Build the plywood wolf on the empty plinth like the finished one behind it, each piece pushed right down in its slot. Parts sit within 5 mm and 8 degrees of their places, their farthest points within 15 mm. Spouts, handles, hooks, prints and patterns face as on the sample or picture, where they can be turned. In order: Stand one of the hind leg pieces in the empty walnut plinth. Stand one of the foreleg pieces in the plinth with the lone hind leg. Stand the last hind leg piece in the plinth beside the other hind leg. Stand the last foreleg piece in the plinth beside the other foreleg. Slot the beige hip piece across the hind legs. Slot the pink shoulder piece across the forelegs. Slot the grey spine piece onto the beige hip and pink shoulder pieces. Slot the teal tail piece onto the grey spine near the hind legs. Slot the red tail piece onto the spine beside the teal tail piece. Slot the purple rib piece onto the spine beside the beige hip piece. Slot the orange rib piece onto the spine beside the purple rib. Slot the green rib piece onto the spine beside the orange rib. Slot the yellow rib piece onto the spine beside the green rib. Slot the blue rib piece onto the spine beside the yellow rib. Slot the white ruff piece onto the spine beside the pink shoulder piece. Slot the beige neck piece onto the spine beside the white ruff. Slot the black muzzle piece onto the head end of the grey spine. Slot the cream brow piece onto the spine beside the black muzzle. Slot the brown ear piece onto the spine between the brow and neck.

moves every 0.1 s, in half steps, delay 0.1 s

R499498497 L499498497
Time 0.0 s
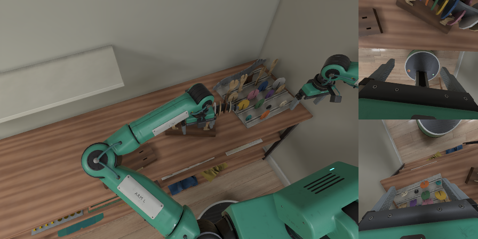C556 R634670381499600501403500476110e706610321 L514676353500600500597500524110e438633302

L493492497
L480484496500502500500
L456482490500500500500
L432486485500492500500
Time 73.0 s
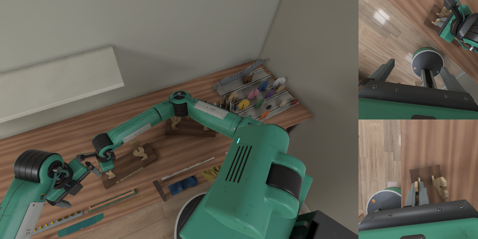C556 R404715320471594482447500585005e497667382 L418656285500600500561500579110e407621196

hold
R503508501
R503502501500500500510
R503502501500500500509
R503496501
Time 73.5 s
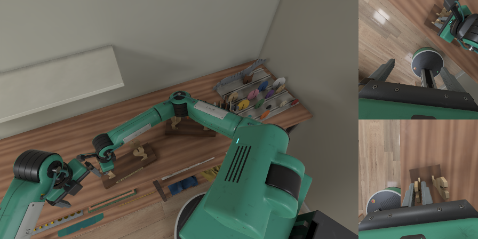C556 R404716320471594482447500585015e497668382 L417656285501600500561500579110e407621196

R504476500
R504454500
R505430502
R511412508500500500508
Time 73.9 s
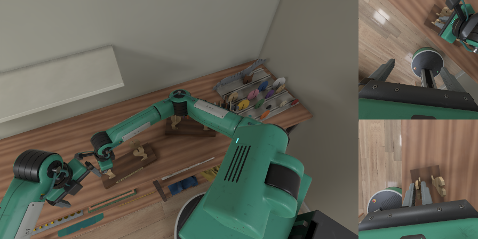C556 R404710320471594482447500585014e497666383 L418656285500600500561500579110e407621196

R531408520
R552414534501498497500
R570436547
R584458555503498496500
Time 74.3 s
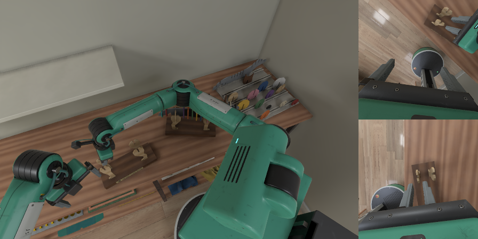C556 R412691325471594482446500584022e500656389 L417656285501600500561500579110e407621196

R591476560502498495500
R591486560502498495500
R594494561502498495500
R595498560502498495500
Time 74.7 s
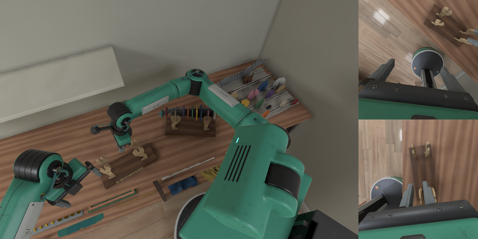C556 R430686338474595483445500584022e515653402 L418656285501600500561500579110e407621196

R596498562502498495500
R594498561502498495500
R592500562502498495500
R595502563502498495500
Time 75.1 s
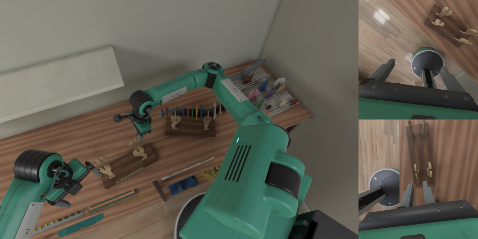C556 R450686351477596484444500583022e533654413 L418656285501600500561500579110e407621196

R595502563502498495500
R593500564503496496500
R593500564503496496500e603494520
R592500562502498495500e605492514
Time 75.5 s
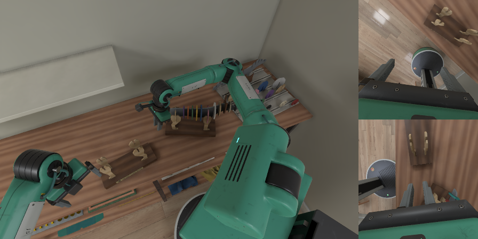C556 R470686366480597486443500582022e555655421 L418656285501600500561500579110e407621196

R592500562502498495500
R592502562503496496500
R592502562503496496500
R591500560503496496500
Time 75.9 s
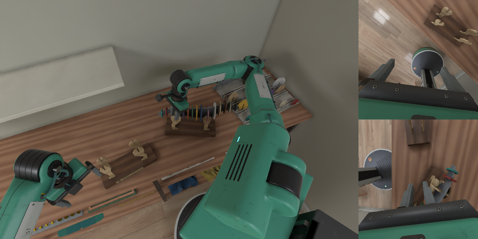C556 R490687379483598487441500581022e580654423 L418656285500600500561500579110e407621196

R591500560502498495500
R591502560502498495500
R593502559503498496500
R594502557503498496500
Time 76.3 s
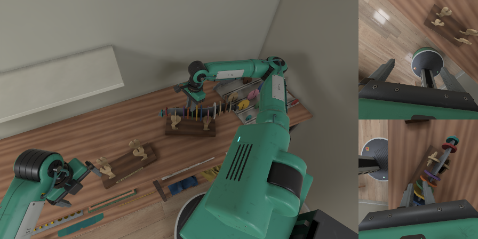C556 R510687393486598488439501579022e604652419 L418656286500600500561500579110e407621196

R594504557503498496500
R594504557503498496500
R593504552503498496500
R593506552503498496500
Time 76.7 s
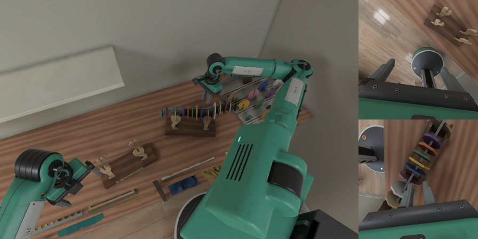C556 R533689407488599489438501578022e631648406 L418656286500600500561500579110e407621196

R595508551
R596508549e568486444
R596510544504500498500e562492442
R598512543
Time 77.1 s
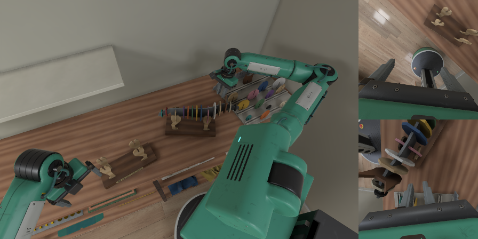C556 R551691417489599490438501578022e644645396 L418656286500600500561500579110e407621196

R600514540501500497500
R600516540501502497500
R599518541
R598518539503502496500e532492454
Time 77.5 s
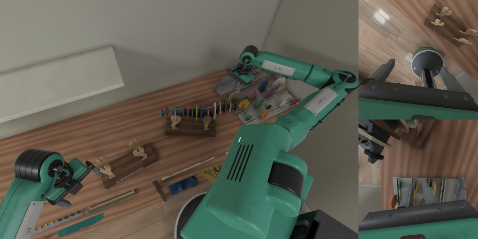C556 R573694426490599491438501579022e656642383 L418656286500600500561500579110e407621196

R600522540503502496500e526496459
R599522541503502496500e523496463
R596522540503502496500
R597524541503502496500
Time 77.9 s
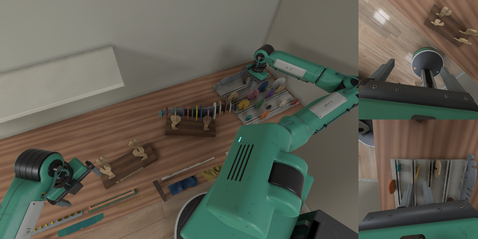C556 R594699436492599492439501579022e662640373 L418656286500600500561500579110e407621196

R597526541504502495500
R597526541504502495500e507502487
R597526541504502495500e506508490
R597526541504504495500
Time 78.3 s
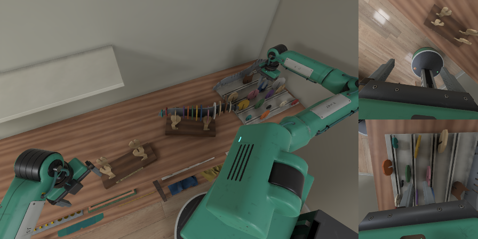C556 R615706445495600494441501580022e664639368 L418656286500600500561500579110e407621196

R595526542
R595526542504502495500
R595528542503502494500e492506515
R594528541503502494500e491514518
